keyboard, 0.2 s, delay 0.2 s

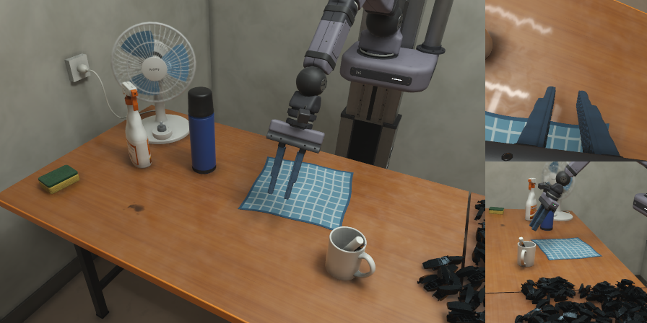R 96 591 754, -25 89 -38, -94 -12 33, 30. Camera 707, 0 56 83, 100 -1 0

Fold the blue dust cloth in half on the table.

> a29 f22 w25 i5 l4 x1
